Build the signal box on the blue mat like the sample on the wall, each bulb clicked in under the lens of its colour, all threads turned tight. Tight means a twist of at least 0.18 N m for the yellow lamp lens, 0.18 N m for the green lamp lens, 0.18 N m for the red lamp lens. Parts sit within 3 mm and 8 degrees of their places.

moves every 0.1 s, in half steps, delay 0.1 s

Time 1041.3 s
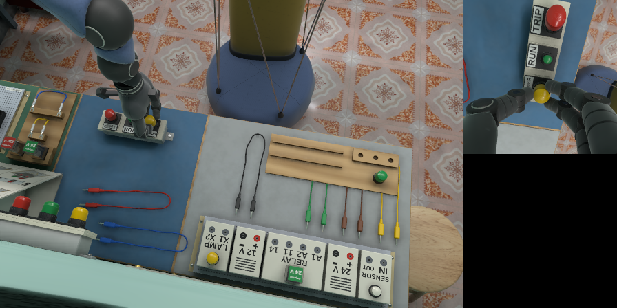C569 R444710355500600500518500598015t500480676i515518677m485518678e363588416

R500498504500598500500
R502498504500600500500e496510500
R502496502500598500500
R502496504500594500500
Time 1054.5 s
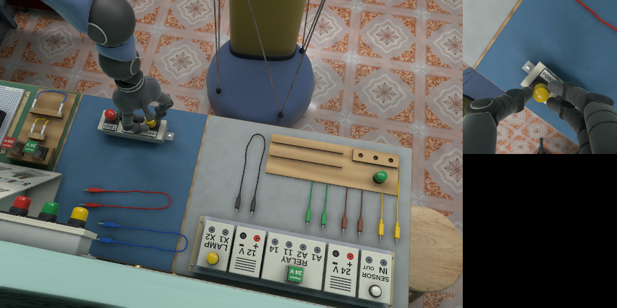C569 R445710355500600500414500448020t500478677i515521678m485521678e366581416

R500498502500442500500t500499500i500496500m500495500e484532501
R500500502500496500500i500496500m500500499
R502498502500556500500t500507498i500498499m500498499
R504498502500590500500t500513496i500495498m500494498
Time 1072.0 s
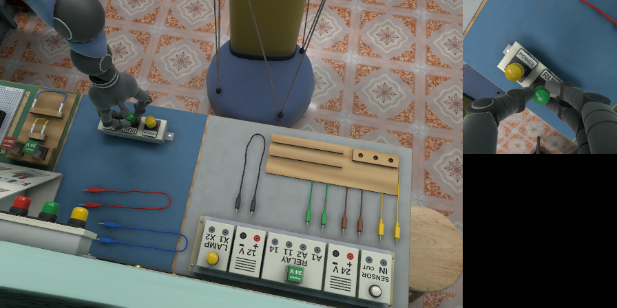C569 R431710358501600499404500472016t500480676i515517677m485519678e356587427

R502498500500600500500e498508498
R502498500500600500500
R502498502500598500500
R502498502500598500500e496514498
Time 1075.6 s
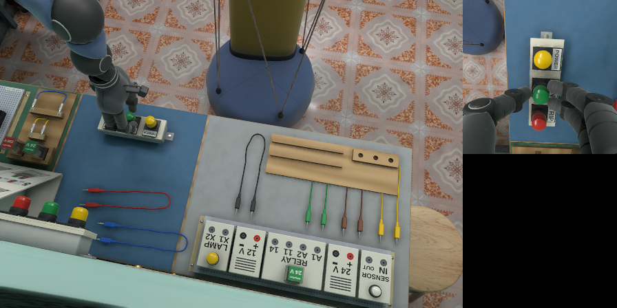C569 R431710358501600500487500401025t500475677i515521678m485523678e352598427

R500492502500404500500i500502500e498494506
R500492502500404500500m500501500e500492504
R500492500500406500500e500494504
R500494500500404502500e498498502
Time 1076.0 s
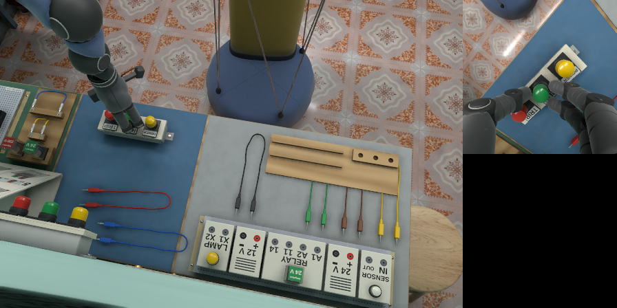C569 R430709358501600500554500416026t500475677i515524678m485524678e352596428

R502494500498404500500
R502494500500404500500e500496502
R502496500500406500500
R502494500500404500500e502492502
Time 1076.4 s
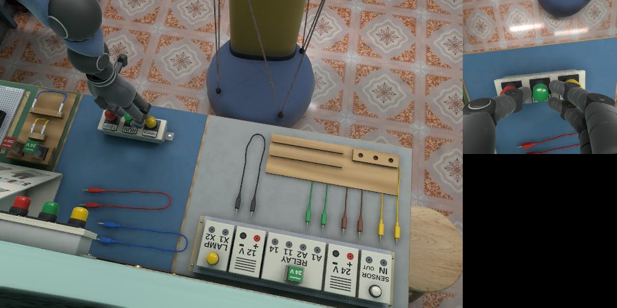C569 R430708358501600500596499472027t500475677i515524678m485524678e353595428

R502496500500404502500
R502496500500404502500
R504498500500404500500e500498502
R504498500500406500500
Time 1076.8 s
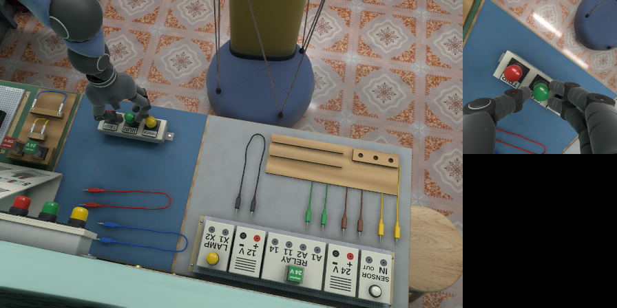C569 R430708358500600500587500550027t500475677i515524678m485524678e354593427

R504496502500404500500e500494502
R504496502500404500500
R502496502500406500500e500492504
R502498502500404500500
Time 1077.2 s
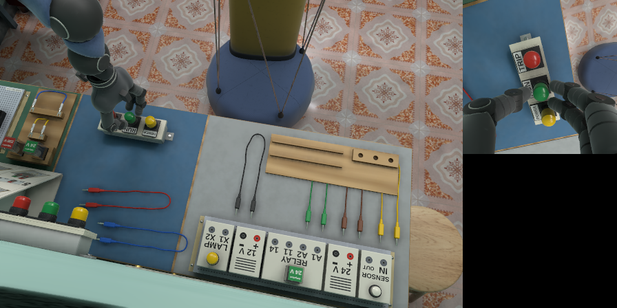C569 R430708357500600500534500594027t500475677i515524678m485524678e354591427

R504496502500404500500
R504498502500404500500e500496502
R504498502500404500500
R504496504500404500500e500492504
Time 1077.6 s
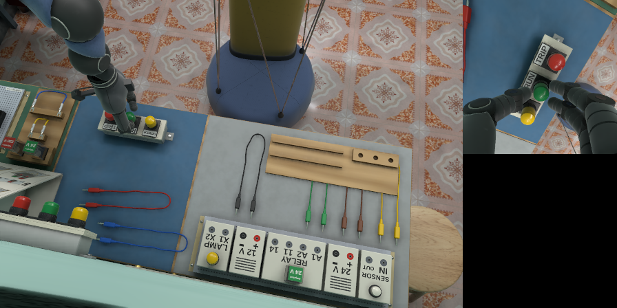C569 R431708357500600500472500596027t500475677i515524678m485524678e355590427

R504496504500404500500
R502496502500404500500
R502498504500404500500e500494504
R502498504500404500500
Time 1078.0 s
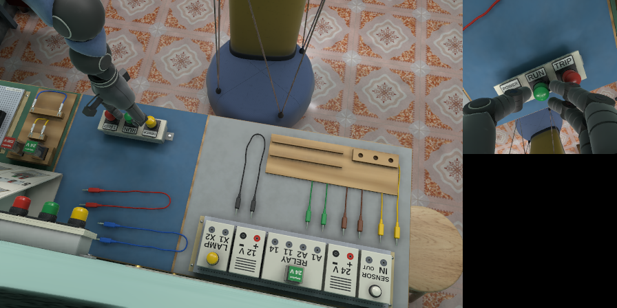C569 R431708358500600500416500555027t500475677i515524678m485524678e356588427

R504496504500406500500
R502496502500404500500t500506500i500495500m500495500e498498504
R500498502500404500500
R500498504500410500500t500506500i500495500m500495500e500494504
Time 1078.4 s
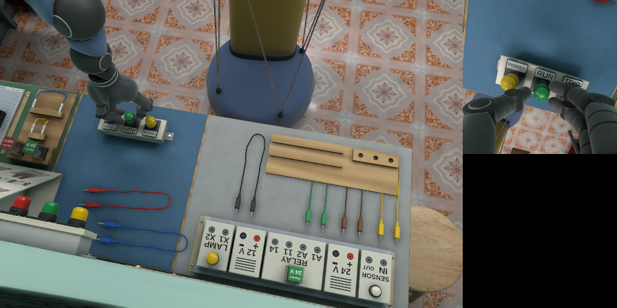C569 R431708358500600500402500478022t500477677i515522678m485522678e357586428

R502498504500432500500t500501499i500495500m500495500
R502498502i500495500m500495500
R502500502500526500500t500506498i500498499m500498499
R502498502500572500500t500511497i500495498m500495498e494512500
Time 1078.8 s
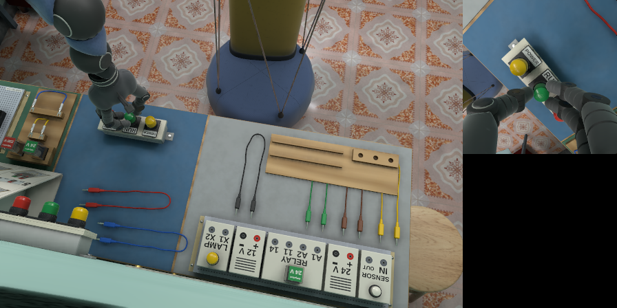C569 R431708358500600500418500442018t500478677i515519679m485519679e357585428

R504498500500592500500t500515495i500493497m500492497
R502498500500596500500i500492497m500491497e496512500
R500498500500598500500i500491497m500490496
R500498500498598500500e496514500
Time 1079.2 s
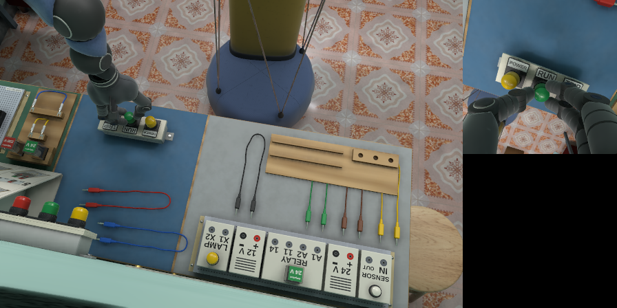C569 R431708358501600500400501499015t500481677i515518678m485519678e356587427

R500498500498600502500
R500498500500598500500e496512498
R500498500500600500500
R500498502500600500500e494512502
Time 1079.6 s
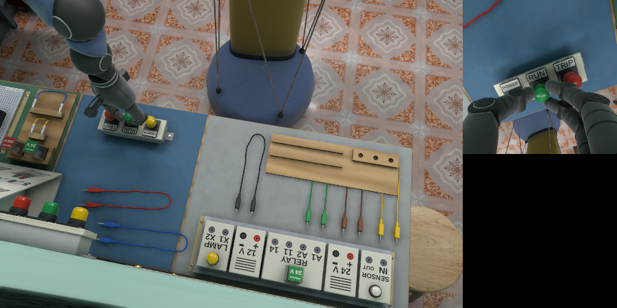C569 R431708357500600500425501566015t500481677i515518678m485518678e356588427

R500498502500600500500
R500498502500600500500e494512502
R500498502500600500500
R500498504500600502500
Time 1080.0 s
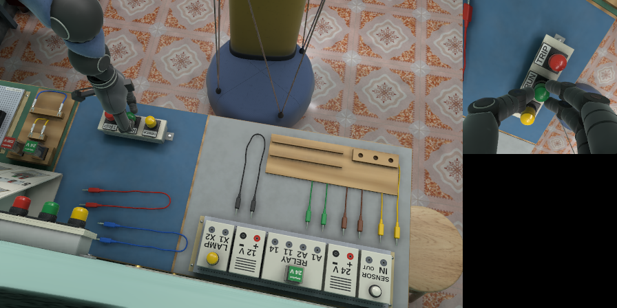C569 R430708357501600500498500600015t500481677i515518678m485518678e354591427

R500498504500600500500e494514502
R502498504500596500500
R502498504500596500500e496510502
R502498504500596500500
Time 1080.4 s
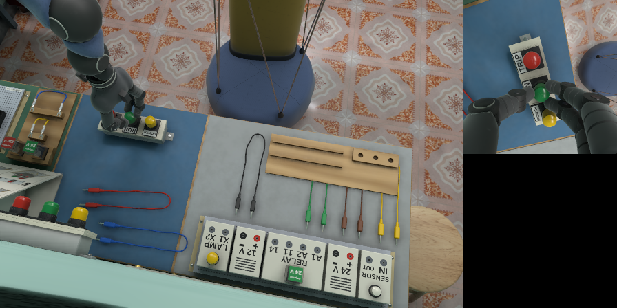C569 R430708357501600500565500576015t500480677i515518678m485518678e354593428

R502498504500596500500e496510502
R502498504500594500500
R504498504500596500500
R504498504500596500500e496512500
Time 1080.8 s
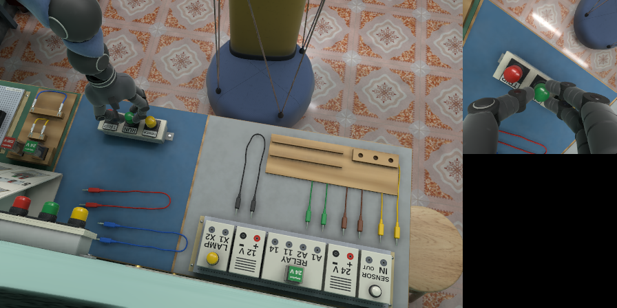C569 R430708358500600500597500524015t500480677i515518678m485518678e353594428

R504498504500596500500
R504498502500594500500e496510500
R504498502500594500500
R504498502498596500500e496510502
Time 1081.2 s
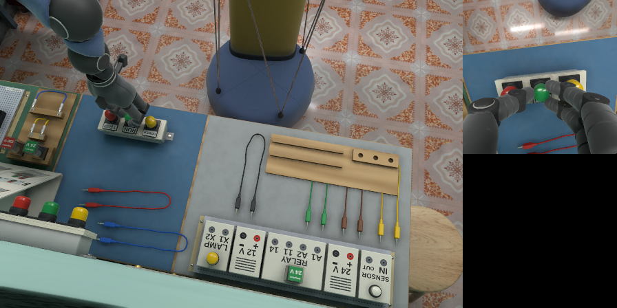C569 R430708358500600500585500448015t500480677i515518678m485518678e352596427

R504498502498594500500
R504498502500594500500e496512500
R504498502500596500500e496510500
R504498500498596500500
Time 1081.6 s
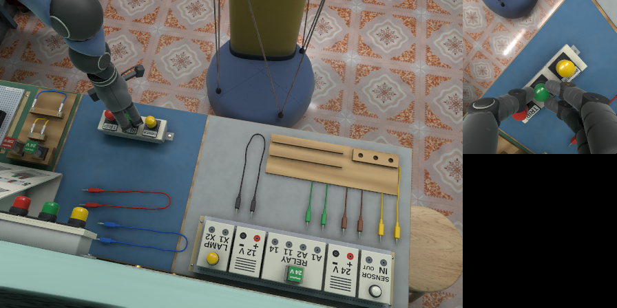C569 R430709358500600500531500405015t500481677i515518678m485518678e352597427

R504498500498594500500e494510504
R504498500500574500500t500507498i500496499m500496499
R504496500500540500500t500501500i500499500m500500501
Rt500498500i500502500m500501500
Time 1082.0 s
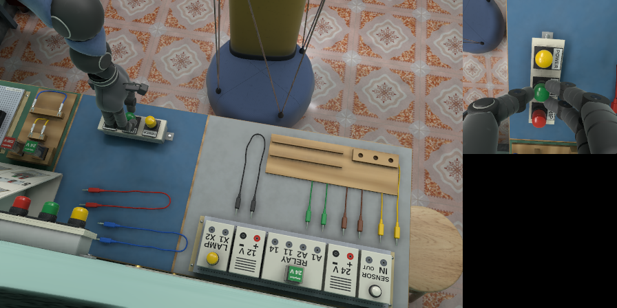C569 R431709358500600500476500403015t500480677i515518678m485518678e352598427

Rt500497500i500503500m500503500
R502498502t500497499i500504499m500504499
Rt500496500i500505500m500505500
Rt500497499m500503500
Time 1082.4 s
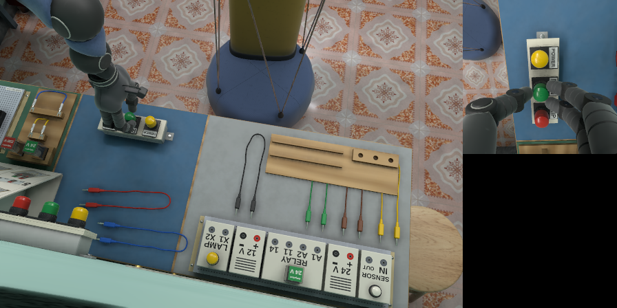C569 R431708358500600500471500404021t500477677i515520678m485521678e352598427

hold
R502496502500472500500
R500494502500434500500e496498506
R500494502500412500500
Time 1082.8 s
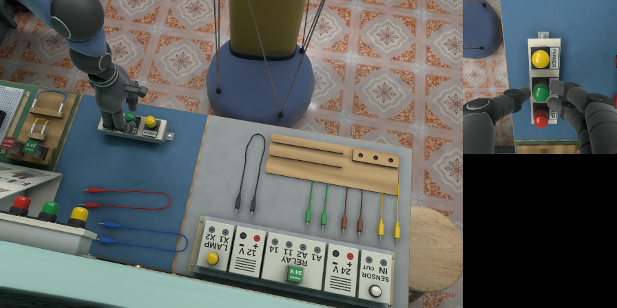C569 R431708358500600500485500401027t500474676i515524678m485524678e352598427

R500496502500404500500e500494504
R500498500500402500500t500501500
R502496500500402500500e498496504
R500498502500404500500
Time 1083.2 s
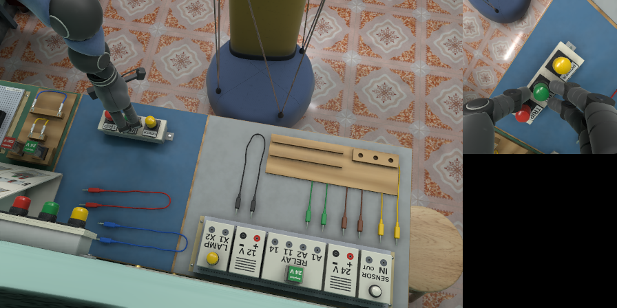C569 R430708358501600500545499411027t500474676i515524678m485524678e352597428

R500496500500404500500e502494502
R500498500500404502500
R502496500500404502500
R504496500500404500500e500498502
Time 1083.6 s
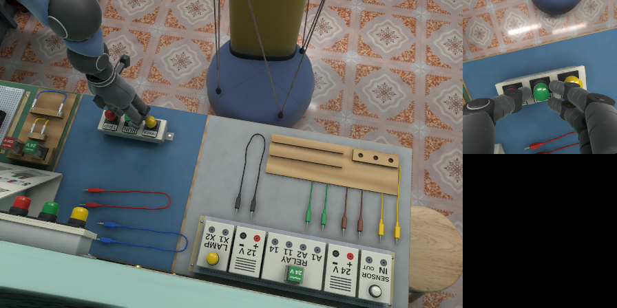C569 R430708358500600500593500463026t500475676i515524678m485524678e353595428

R502496500500404500500
R502496500500404500500e500496502
R502498500500404500500
R504498500500404500500e502494500
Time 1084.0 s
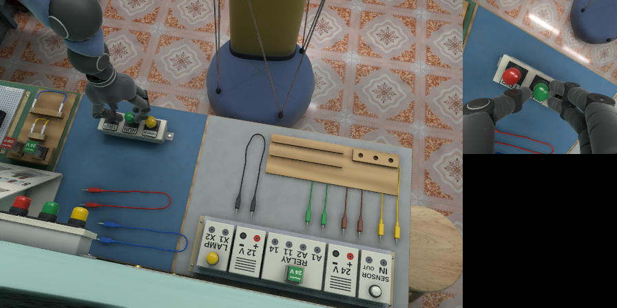C569 R430708358500600500591500541026t500475676i515524678m485524678e353593428

R504498502500404500500
R504496502500404500500e500496502
R504496502500404500500
R504496502500402500500e502496500
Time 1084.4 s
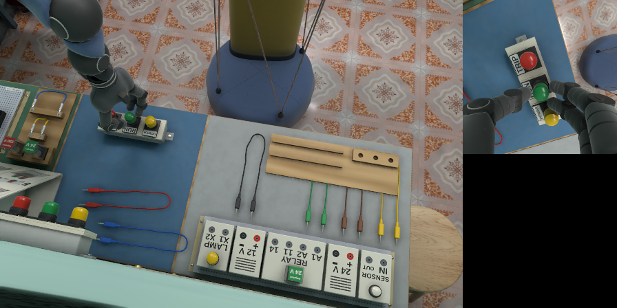C569 R430708357501600500550500586026t500475676i515524678m485524678e354592427

R504498502500402500500
R504496502498404500500e502494502
R504496502498404500500
R502496502500404500500e502494502
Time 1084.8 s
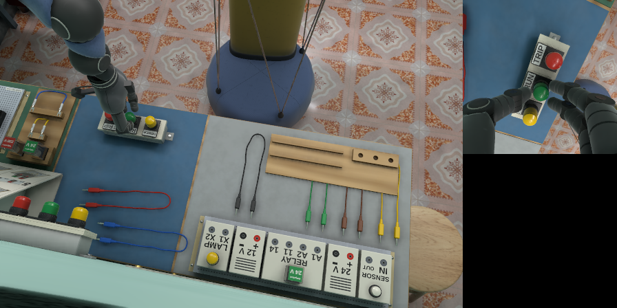C569 R431708357500600500481500598026t500475676i515524678m485524678e355590427

R502498504500404500500
R502498502500404500500e502494502
R502496504500402500500
R504496504500402500500
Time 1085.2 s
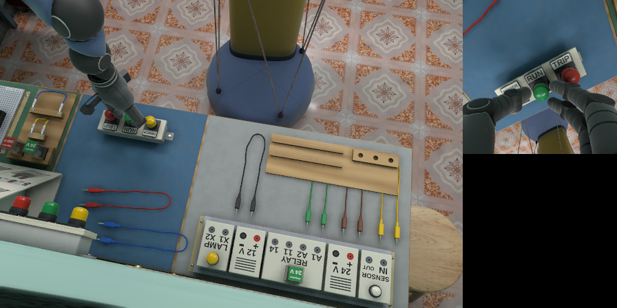C569 R431708358501600500421501562026t500475676i515524678m485524678e355588427

R504498504500404500500e502496502
R502498502500404500500t500503500i500496500m500496500
R502496504500404500500t500504500i500495500m500495500e500494504
R500498504500406500500i500495500m500495500
